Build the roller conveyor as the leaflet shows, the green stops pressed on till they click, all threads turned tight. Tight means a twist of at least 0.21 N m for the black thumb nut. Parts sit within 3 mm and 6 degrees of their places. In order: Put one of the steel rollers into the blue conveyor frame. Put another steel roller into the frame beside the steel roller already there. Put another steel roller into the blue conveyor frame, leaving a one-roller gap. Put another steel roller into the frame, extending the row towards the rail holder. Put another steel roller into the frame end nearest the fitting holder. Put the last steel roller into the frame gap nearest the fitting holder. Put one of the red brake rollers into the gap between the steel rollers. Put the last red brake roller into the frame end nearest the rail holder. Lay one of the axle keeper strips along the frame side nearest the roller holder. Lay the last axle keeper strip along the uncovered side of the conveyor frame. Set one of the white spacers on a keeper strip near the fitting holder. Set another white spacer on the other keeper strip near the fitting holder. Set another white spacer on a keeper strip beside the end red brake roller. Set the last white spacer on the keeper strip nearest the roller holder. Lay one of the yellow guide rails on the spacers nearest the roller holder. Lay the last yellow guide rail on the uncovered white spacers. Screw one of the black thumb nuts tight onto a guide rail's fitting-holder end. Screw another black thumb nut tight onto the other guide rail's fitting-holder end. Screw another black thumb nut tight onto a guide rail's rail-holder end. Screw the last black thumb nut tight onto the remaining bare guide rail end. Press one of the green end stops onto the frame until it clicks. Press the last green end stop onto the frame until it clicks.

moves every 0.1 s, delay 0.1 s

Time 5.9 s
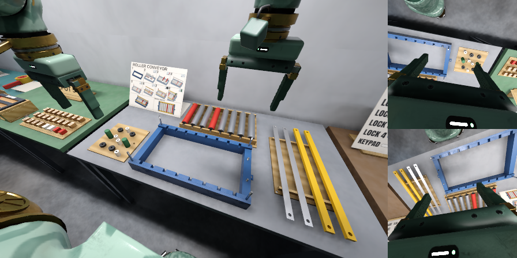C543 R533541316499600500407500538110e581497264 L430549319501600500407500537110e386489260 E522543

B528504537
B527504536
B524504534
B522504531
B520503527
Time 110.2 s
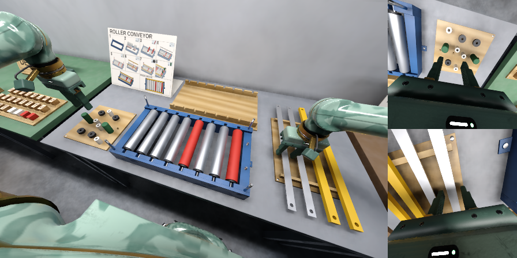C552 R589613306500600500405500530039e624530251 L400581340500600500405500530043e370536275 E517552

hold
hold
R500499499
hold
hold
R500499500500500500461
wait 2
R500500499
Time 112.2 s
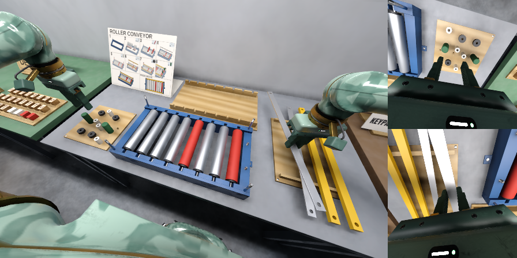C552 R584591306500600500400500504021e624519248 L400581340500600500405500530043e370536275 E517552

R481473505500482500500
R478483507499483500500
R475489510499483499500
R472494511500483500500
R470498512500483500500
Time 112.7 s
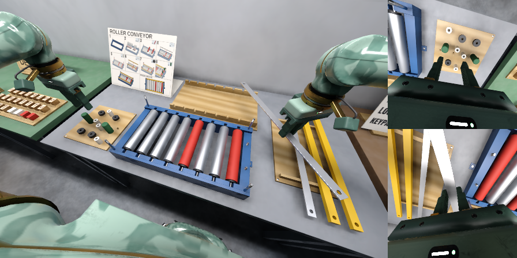C552 R572582310501600499404501471021e617515257 L400581340500600500405500530043e370536275 E517552

R469499513501482500500e480499522
R469499513501482500500
R469499513500483500500
R469499513500483500500
R469500512500483500500
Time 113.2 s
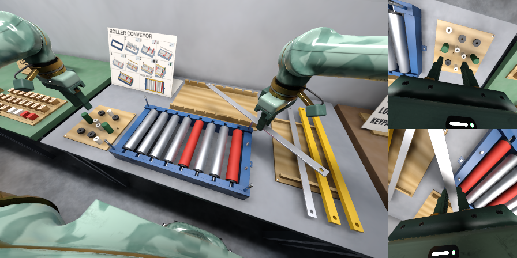C552 R555582318502600499420501440021e604516269 L400581340500600500405500530043e370536275 E517552

R469499512500483500500
R469499513500483501500
R469499513501483501500
R469500513501483500500
R470500512500483500500
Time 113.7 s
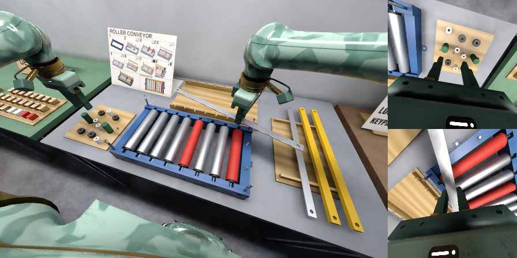C552 R538582325502600499444500417021e590520279 L400581340500600500405500530043e370536275 E517552

R470499512500483500500
R473499511501486500500
R474499510501489500500
R472500511501492500500
R469501512501495500500
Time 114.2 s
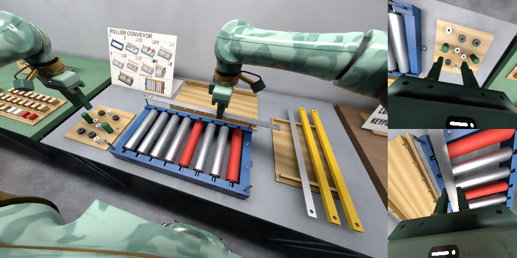C552 R524582331503600499465500406021e578523284 L400581340500600500405500530043e370536275 E517552

R472501511501497501500
R477502509500498501500
R487505505 L501499499
R495508502501499500500
hold
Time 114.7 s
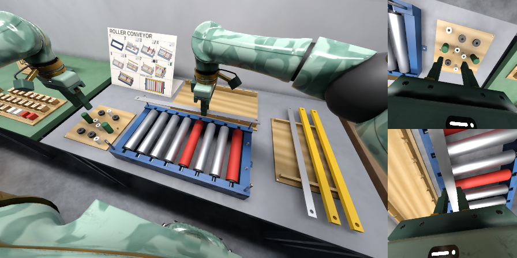C552 R513585336503600499470500405021e563527287 L400581340500600500405500530043e370536275 E517552

R500501499
hold
hold
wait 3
R501499502
R502499505
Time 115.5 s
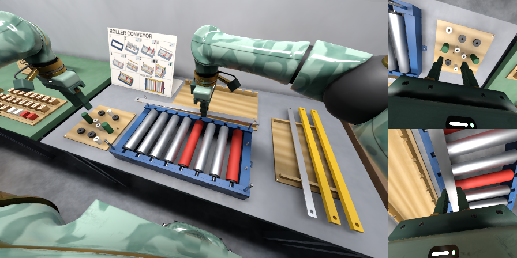C552 R513585336503600499470500405021e563527287 L400581340500600500405500530043e370536275 E517552

R504498509
R505498511
R505498512
R506498512
R505498511
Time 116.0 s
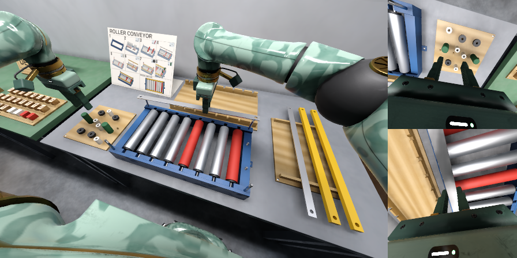C552 R515585341503600499470500405021e560528287 L400581340500600500405500530043e370536275 E517552

R504499509
R502502505
R501504502
R500505500
R500504499
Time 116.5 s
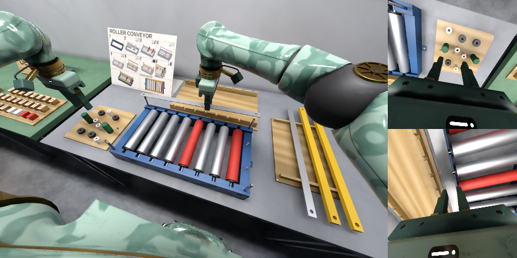C552 R517586346503600499470500405021e557531287 L400581340500600500405500530043e370536275 E517552

R500504499
R500503500
hold
R500500499
hold
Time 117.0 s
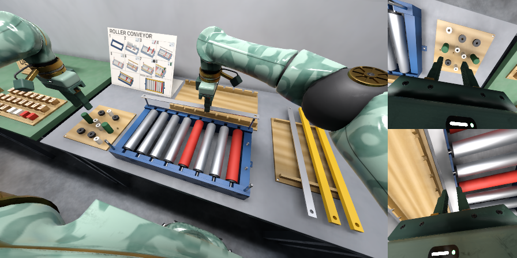C552 R517588345503600499470500405021e557532288 L400581340500600500405500530043e370536275 E517552

hold
R500501499
R500503498
R500504498
R500504499
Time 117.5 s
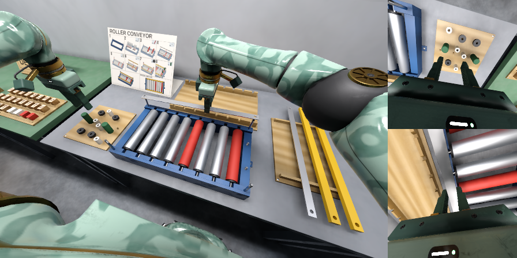C552 R517589345503600499470500405021e558532288 L400581340500600500405500530043e370536275 E517552

R500504499
R499504499
hold
hold
hold
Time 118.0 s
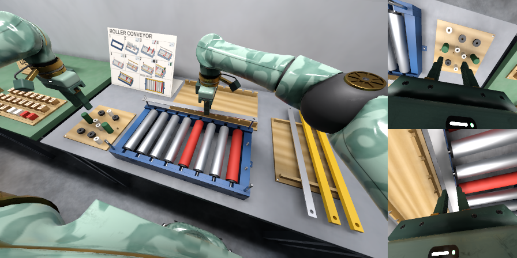C552 R517591345503600499470500405021e558533288 L400581340500600500405500530043e370536275 E517552

hold
hold
hold
R500498499
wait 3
R500504499500501502500
R500510499501501504500
R500516499
R500519499
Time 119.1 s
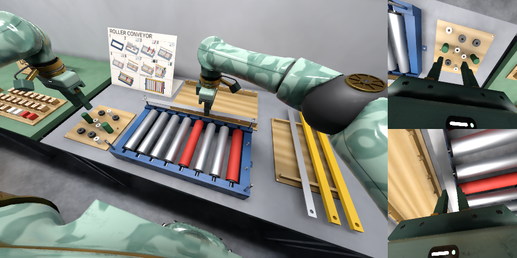C552 R517594345500600500469500405021e560536288 L400581340500600500405500530043e370536275 E517552

R499519499e498508500
R499515499
R500510499
R500506498
hold
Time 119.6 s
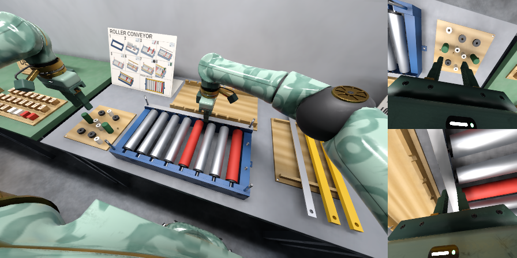C552 R517603345500600500469500405021e560540288 L400581340500600500405500530043e370536275 E517552

R499500499500500500512
hold
hold
hold
hold
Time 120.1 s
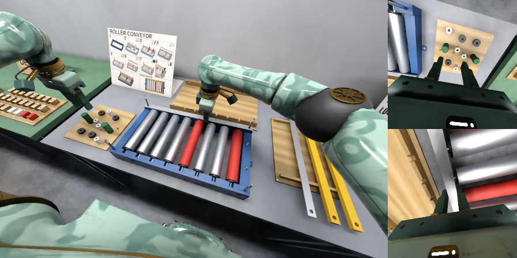C552 R517604345500600500469500405021e559540288 L400581340500600500405500530043e370536275 E517552

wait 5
R501500500
hold
hold
hold
R501493499
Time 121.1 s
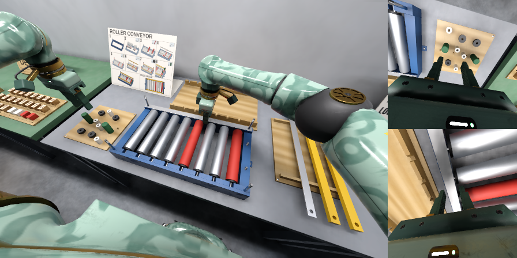C552 R517604345500600500469500405033e559540288 L400581340500600500405500530043e370536275 E517552

R501485499
R504474496500502500500
R509469490500505500507
R522476477500513500500
R535488463499522500500e556474488
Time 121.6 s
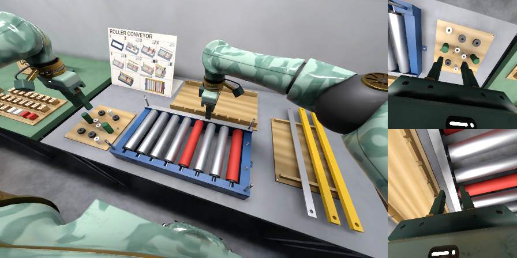C552 R520593342500600501463501407041e565534287 L400581340500600500405500530043e370536275 E517552

R542495456499527501500e561477482
R542498454499527501500e557480477
R541500454498526500500
R542500454498526500500
R543500454498527500500
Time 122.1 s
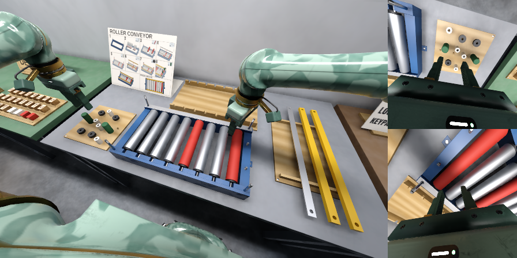C552 R544591316500600501421500438040e600520273 L400581340500600500405500530043e370536275 E517552

R543501455498527500500
R544503457499526500500
R547505458499527500500
R549507461499527500500
R550509464498526499500
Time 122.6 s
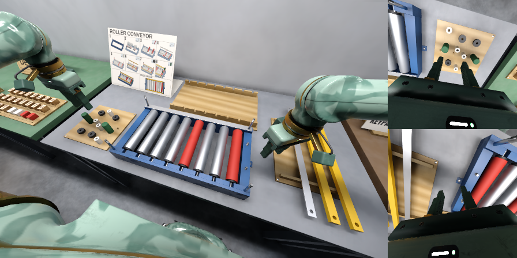C552 R568593293499600501401499484040e622517250 L400581340500600500405500530043e370536275 E517552

R549510465498526499500
R548510466499526499500
R542510471499523499500
R533510477499518500500e513521459
R521511486499511500500
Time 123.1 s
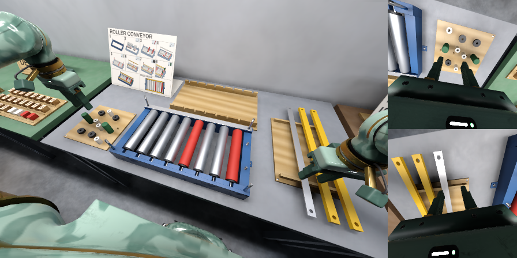C552 R589598278499600500403499524040e633522227 L400581340500600500405500530043e370536275 E517552

R510511493
R503507498500501499500
hold
R500500499
hold
hold
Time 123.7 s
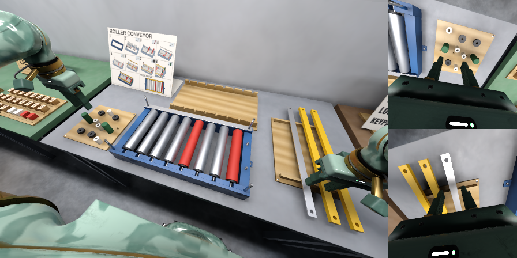C552 R593601275500600500405500531040e635528220 L400581340500600500405500530043e370536275 E517552

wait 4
R499500500
hold
hold
hold
R502501504
R504502511
R507504523
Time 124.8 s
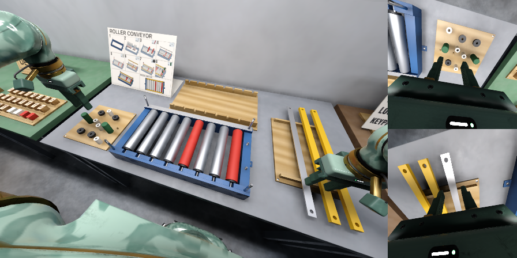C552 R593602277500600500405500531040e635527222 L400581340500600500405500530043e370536275 E517552

R509505532
R511507538
R512508540
R510509535
R508510527
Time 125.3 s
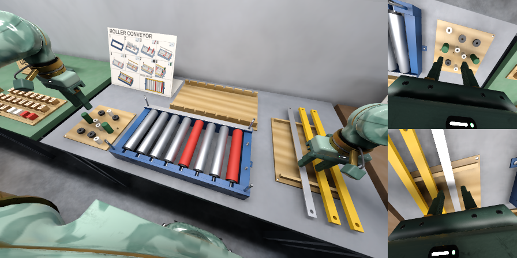C552 R599605295499600499405500531040e631528237 L400581340500600500405500530043e370536275 E517552

R505512517
R503513509
R501513503
R501511500
R500506500
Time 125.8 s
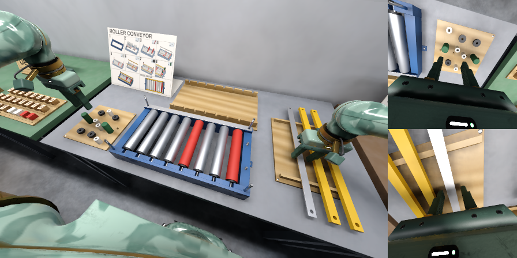C552 R601612302500600499405500531040e629531242 L400581340500600500405500530043e370536275 E517552

hold
hold
hold
hold
R500493499
R500484498
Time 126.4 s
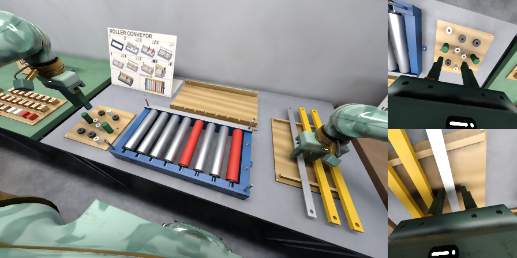C552 R601612302500600500405500531040e629531241 L400581340500600500405500530043e370536275 E517552

R498472493
R495465485
R489473467500500499500
R485485450e510493465
R484493447e510497463
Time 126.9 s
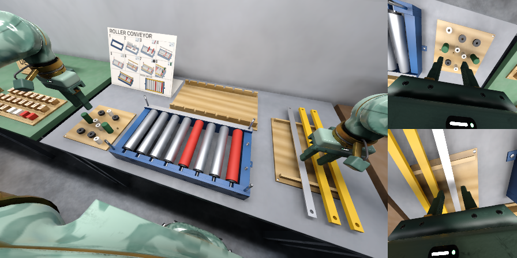C552 R597599289501600501405500531040e633526229 L400581340500600500405500530043e370536275 E517552

R486497456
R491504472
R496509486
R498507494
hold
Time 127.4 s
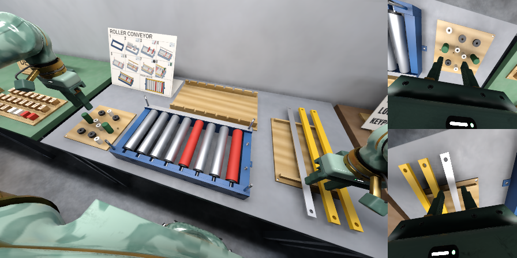C552 R593601275501600500405500531040e635527221 L400581340500600500405500530043e370536275 E517552

hold
hold
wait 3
R502500505
R504502512
R507505523
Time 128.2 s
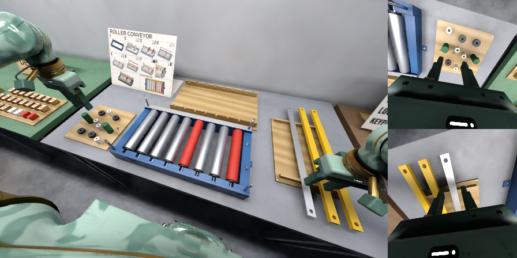C552 R593602276500600500405500530040e635527222 L400581340500600500405500530043e370536275 E517552

R510506532
R513507538
R514508540
R511510535
R509511527
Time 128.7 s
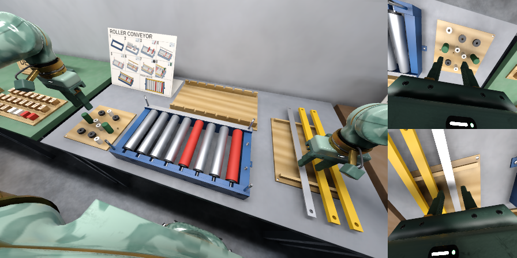C552 R599606295500600499405500531040e631528237 L400581340500600500405500530043e370536275 E517552

R506512517
R503514508
R501513503501500500500
R501511501
R500506500
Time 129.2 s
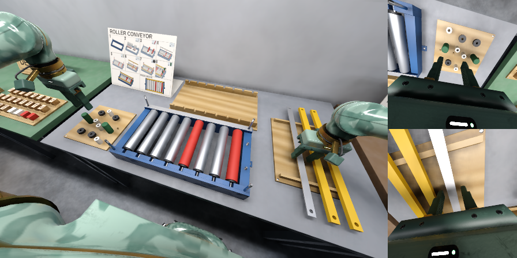C552 R601612302500600500405500531040e629531242 L400581340500600500405500530043e370536275 E517552

hold
hold
hold
hold
R500500499500500500460
hold
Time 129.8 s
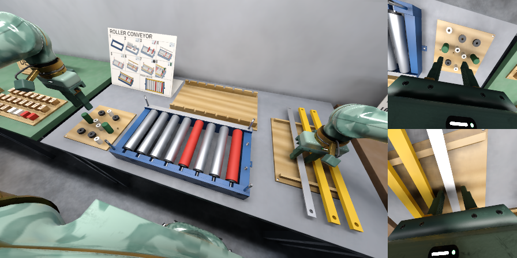C552 R601614302500600500405500531036e629532242 L400581340500600500405500530043e370536275 E517552

hold
hold
R500496500
R500491500
R499482500500498500500e500489498
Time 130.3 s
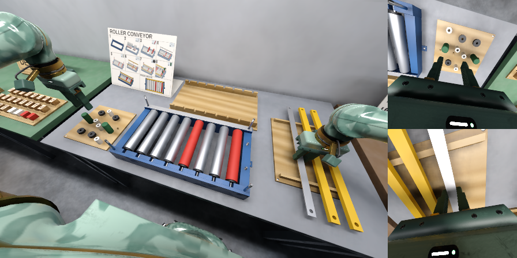C552 R601612302500600500405500531021e629531241 L400581340500600500405500530043e370536275 E517552

R497473499500493500500e500486497
R494464498500488500500e501483493
R492457498500484500500
R489455498500483500500
R485459498500483500500
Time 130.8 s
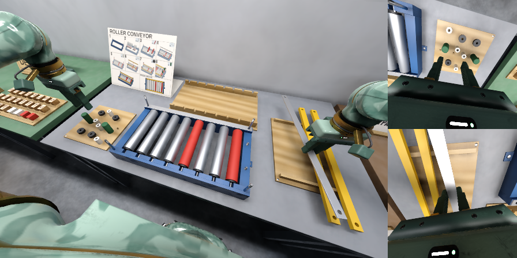C552 R598593301500600500400500508021e629522239 L400581340500600500405500530043e370536275 E517552

R480466497500482500500
R474476495500482500500
R467485493499483500500
R460492493499483500500
R456497492500483500500
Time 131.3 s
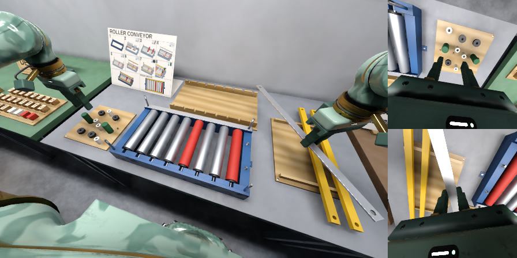C552 R585581299500600500403500478021e627517241 L400581340500600500405500530043e370536275 E517552

R455499491500482501500
R456499491500482501500
R455499491500483500500
R454499491500483500500
R455499492500483501500
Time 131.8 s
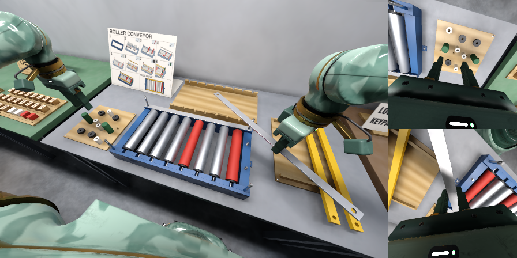C552 R558581294501600499417501444021e616513256 L400581340500600500405500530043e370536275 E517552

R455499491500482501500
R455499491500482501500
R455499491500483500500
R455499491500483500500
R456499491500483501500
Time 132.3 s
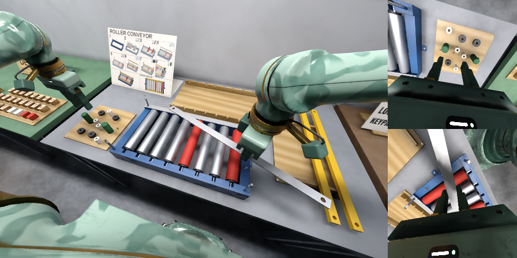C552 R533581290502600499440501420021e599511270 L400581340500600500405500530043e370536275 E517552

R456499492500483501500
R459500494500484501500
R463500496500486501500
R466499500500490500500
R466499504500494500500
